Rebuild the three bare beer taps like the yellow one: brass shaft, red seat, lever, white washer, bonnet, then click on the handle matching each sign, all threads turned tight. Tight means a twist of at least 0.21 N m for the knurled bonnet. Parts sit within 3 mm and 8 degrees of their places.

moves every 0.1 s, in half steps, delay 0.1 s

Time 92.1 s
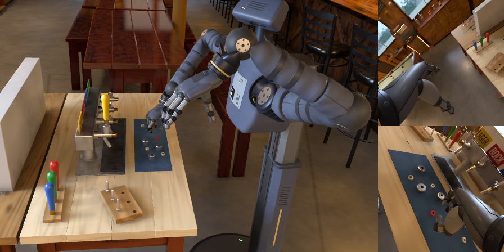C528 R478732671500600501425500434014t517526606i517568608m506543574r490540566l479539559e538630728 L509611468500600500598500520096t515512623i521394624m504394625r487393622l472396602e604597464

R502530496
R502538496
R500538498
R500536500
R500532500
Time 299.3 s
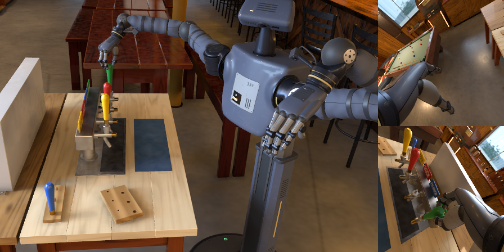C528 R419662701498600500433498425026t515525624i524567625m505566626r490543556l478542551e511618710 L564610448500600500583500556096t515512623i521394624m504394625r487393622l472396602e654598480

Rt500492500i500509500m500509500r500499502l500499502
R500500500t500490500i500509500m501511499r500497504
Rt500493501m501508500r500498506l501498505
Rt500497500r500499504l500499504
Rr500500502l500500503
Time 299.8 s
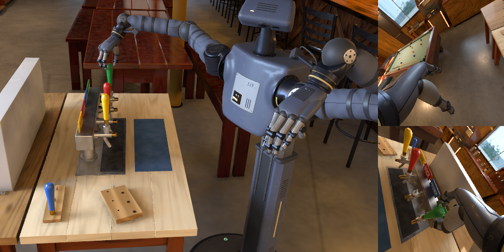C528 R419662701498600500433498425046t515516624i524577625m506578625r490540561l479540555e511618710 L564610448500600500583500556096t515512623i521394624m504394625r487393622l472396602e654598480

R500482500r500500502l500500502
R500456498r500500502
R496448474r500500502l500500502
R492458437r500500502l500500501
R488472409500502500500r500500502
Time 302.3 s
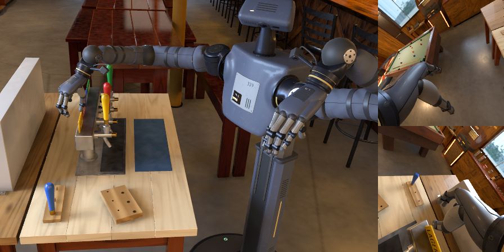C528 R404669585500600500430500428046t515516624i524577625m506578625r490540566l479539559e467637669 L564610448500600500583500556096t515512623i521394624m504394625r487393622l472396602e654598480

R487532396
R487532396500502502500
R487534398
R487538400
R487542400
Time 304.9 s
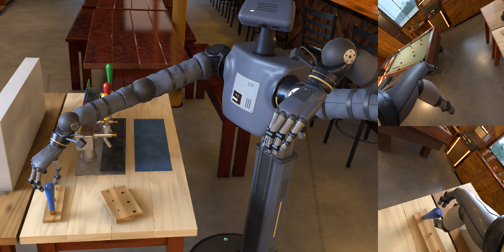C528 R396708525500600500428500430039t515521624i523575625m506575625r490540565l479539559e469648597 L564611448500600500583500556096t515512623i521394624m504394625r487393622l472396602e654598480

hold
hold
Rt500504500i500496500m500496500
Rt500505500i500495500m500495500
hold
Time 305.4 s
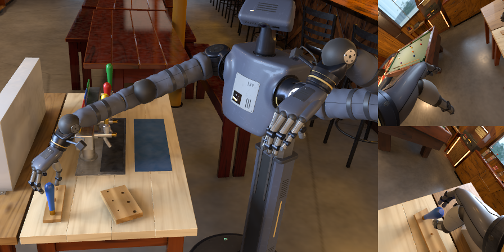C528 R396709525500600500428500430040t515519624i523574625m506574625r490540566l479539560e470648597 L564611448500600500583500556096t515512623i521394624m504394625r487393622l472396602e654598480

Rt500504500i500496500m500495500
Ri500496500m500495500
Rt500503500i500496500m500495500
Rt500503500i500496500m500495500
Rt500503500i500496500m500495500
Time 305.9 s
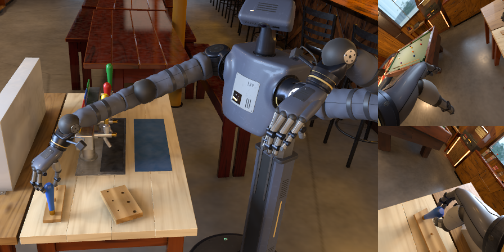C528 R396709525500600500428500430028t515524624i523568625m506567625r490540566l479539560e470648597 L564610448500600500583500556096t515512623i521394624m504394625r487393622l472396602e654598480

Rt500499500i500495500m500498500
Rt500501500i501500500
Rt500508498i500498499m500497498r500500499l500500499
Rt501517496i499496498m500494497r500500497l500500497
R500496500t502520495i499492498m500492497l501500497
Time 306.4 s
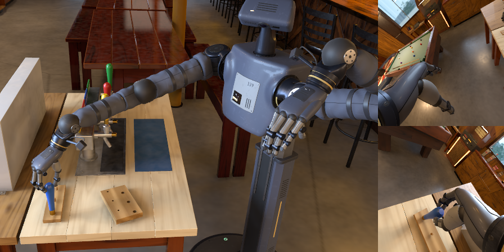C528 R396709525500600500428500430025t515525624i524566625m506565625r490540566l479539559e470648597 L564611448500600500583500556096t515512623i521394624m504394625r487393622l472396602e654598480

R500476500i499492498r500500497
R500452500i499491498m500491497r500500497l501501498
R502436502l500500498
R503432508r500500497l500500498e477476534
R504430524t501517495r500500497l500500498e473476554
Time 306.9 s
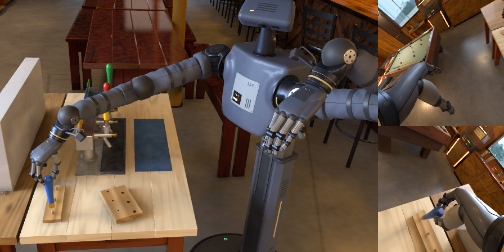C528 R396699525500600500428500430023t516527624i524565625m506565625r490540561l479540555e467646601 L564611448500600500583500556096t515512623i521394624m504394625r487393622l472396602e654598480

R508432543500500498500e471482572
R512432565r500501497l500501498e473488594
R515432582e476488604
R516430590
R516430590500498498500r499501499l500501498
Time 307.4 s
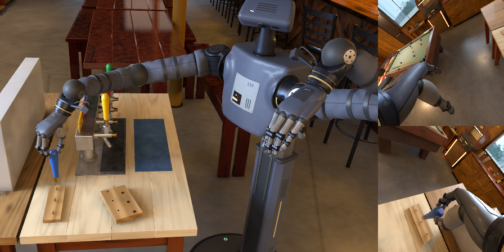C528 R399681540500600500428500430023t516527624i524565625m506564625r491541557l479541553e460642621 L564611448500600500583500556096t515512623i521394624m504394625r487393622l472396602e654598480

R516432588
R516432586500498500500
R516432588t500517495i498491497r500502499
R516430590500498498500
R516430588500498498500
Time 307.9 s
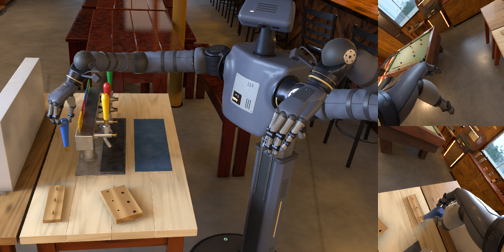C528 R403663563499600500429500430023t516527624i524565625m506564625r490542556l478542551e459637645 L564611448500600500583500556096t515512623i521394624m504394625r487393622l472396602e654598480

R514430588
R514432588500498498500e518470566
R516432588
R518434590500498500500
R516438592500498500500
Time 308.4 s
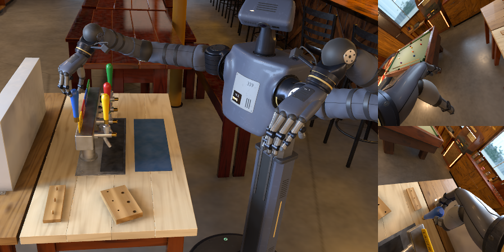C528 R407645587500600500430500429023t515527624i524565625m506564625r490543556l478542551e464630664 L564611448500600500583500556096t515512623i521394624m504394625r487393622l472396602e654598480

R515442594
R517446596500498498500
R517450598
R517454600500498500500
R519462602
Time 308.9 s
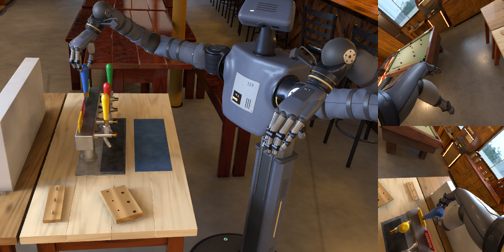C528 R412631612500600500431500428023t515527624i524565625m506564625r490543556l478542551e472626679 L564611448500600500583500556096t515512623i521394624m504394625r487393622l472396602e654598480

R520470606502498500500
R520486608
R518500608
R519522604500498498500
R517540598
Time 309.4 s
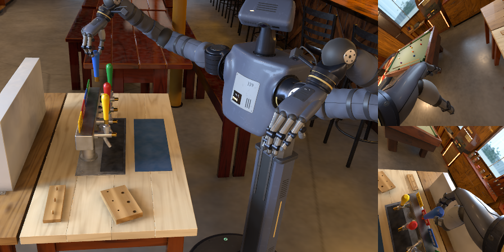C528 R417627641499600500432500427023t515527624i523565625m506564625r490543556l478542551e485623694 L564610448500600500583500556096t515512623i521394624m504394625r487393622l472396602e654598480

R518556592e579488556
R516564588e578490547
R514564584500498500500
R513560576
R511554557
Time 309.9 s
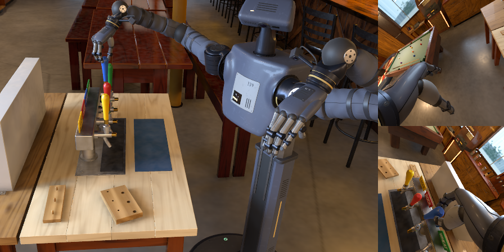C528 R421642664500600500433500426023t515527624i523565625m506564625r490543556l478542551e504620707 L564610448500600500583500556096t515512623i521394624m504394625r487393622l472396602e654598480

R507542537
R504522518
R502506504
hold
hold
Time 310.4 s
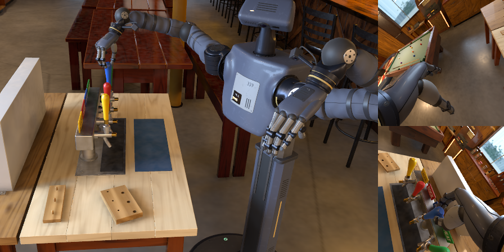C528 R423650671500600500433500426023t515527624i523565625m506564625r490543556l478542551e511619710 L564610448500600500583500556096t515512623i521394624m504394625r487393622l472396602e654598480

hold
hold
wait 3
R500514500500500502500
R502528500500500504500
R502530502500500504500
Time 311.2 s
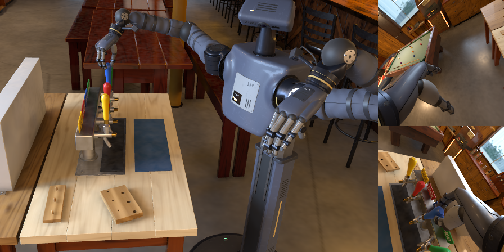C528 R423652671499600500433500426023t515527624i523565625m506564625r490543556l478542551e511619710 L564611448500600500583500556096t515512623i521394624m504394625r487393622l472396602e654598480

R502524500
R500518500498500502500
R500516500
R500516500
R500514500
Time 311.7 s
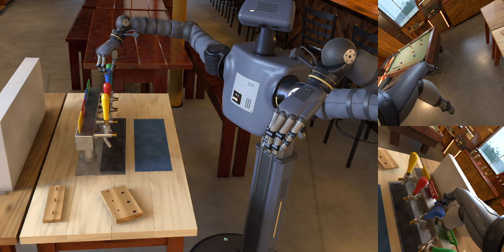C528 R423658671497600499433498426023t515527624i523565625m506564625r490543556l478542551e514619711 L564610448500600500583500556096t515512623i521394624m504394625r487393622l472396602e654598480

R500508500
hold
hold
hold
hold
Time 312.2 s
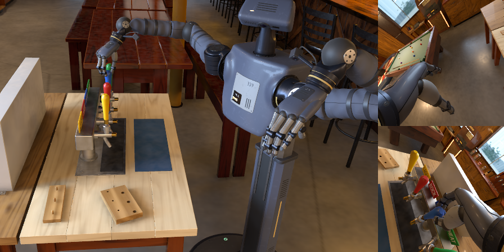C528 R423659671497600499433498426023t515527624i523565625m506564625r490543556l478542551e514619711 L564610448500600500583500556096t515512623i521394624m504394625r487393622l472396602e654598480

hold
R500510500
R500520500t502526491i498486496m499486494
R500526500t503533487i498483494m499483492
R500524500
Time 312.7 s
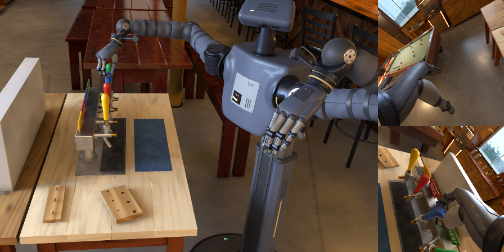C528 R422662671497600499433497426022t516527624i523565625m505564625r490543556l478542551e514619711 L564610448500600500583500556096t515512623i521394624m504394625r487393622l472396602e654598480

Rt503534486i498482494m500482492
R500520502i497482494
hold
hold
R496528504
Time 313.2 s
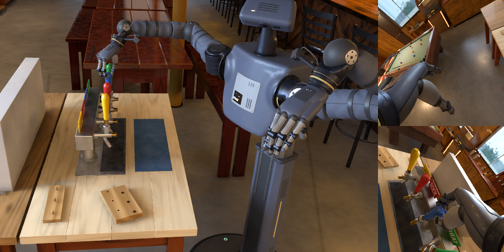C528 R423662671496600499433496426022t516528624i524565625m506564625r490543556l478542551e514619711 L565611448500600500583500556096t515512623i521394624m504394625r487393622l472396602e654598480

R493534505
R493542505
R493546507
R493546507
hold
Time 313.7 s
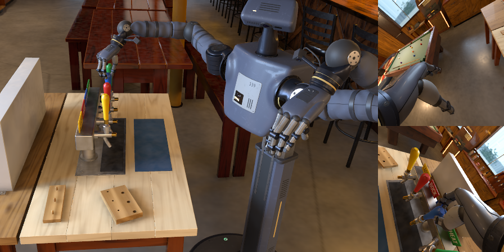C528 R422663671495600498433495426022t516528623i524565625m506564625r490543556l478542551e514619711 L566611448499600500583500556096t515512623i521394624m504394625r487393622l472396602e654598480

hold
R494530503
R498516504
R498504502
R500494500
R502492500
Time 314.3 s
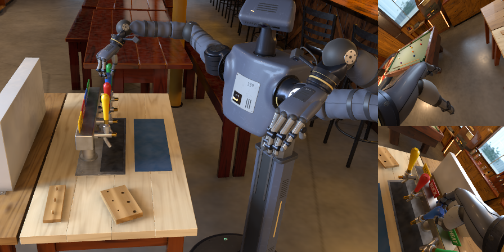C528 R422662671497600499433497426022t516528624i524565625m506564625r490543556l478542551e514619711 L564611448500600500583500556096t515512623i521394624m504394625r487393622l472396602e654598480

hold
hold
R502498500
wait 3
Rt502522493i498489496m500489495
Rt500504499i500498499m500498499
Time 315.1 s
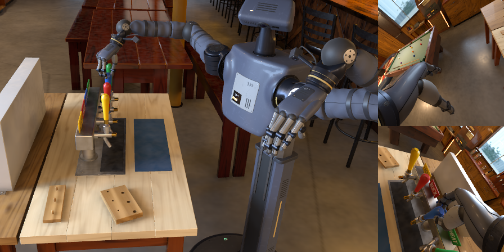C528 R423662671497600499433497426022t516527624i524565625m506564625r490543556l478542551e514619711 L564610448500600500583500556096t515512623i521394624m504394625r487393622l472396602e654598480

Rt500499500i500501500m500501500
Rt500498500i500502500m500502500
Rt500497500i500503500m500503500
Rt500494500i500506500m500506500r500499501l500499501
Rt500487500i500514500m500515499r500499502
Rt499490500i500511500m500512500r500498506l500499504
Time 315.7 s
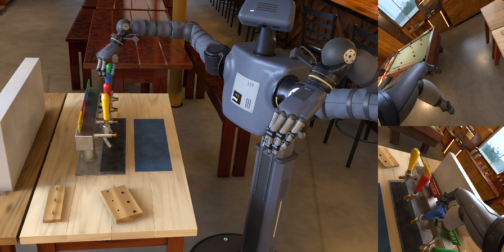C528 R423662672497600499433497426034t516522624i524571625m506570626r490543556l478541551e514619711 L564610448500600500583500556096t515512623i521394624m504394625r487393622l472396602e654598480

Rr500499504
Rr500499507l501499506
Rm501500500r500499505
Rl501499504
R500492498l500500502
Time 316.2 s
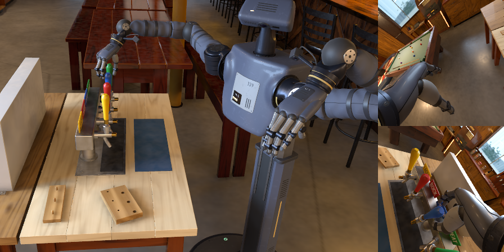C528 R423662672497600499433498426052t515513624i524581625m506580625r490540565l479539558e514619711 L564610448500600500583500556096t515512623i521394624m504394625r487393622l472396602e654598480

R500470500r500500501
R504448500
R518440502
R540446506
R566460508
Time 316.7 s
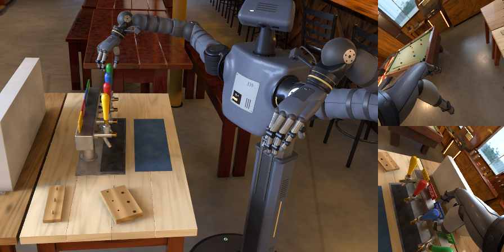C528 R425652672497600499433497426052t515513624i524581625m507580625r490540566l478539559e515618711 L564611448500600500583500556096t515512623i521394624m504394625r487393622l472396602e654598480

R583474512
R589480512
R581484510
R564488506
R542492504
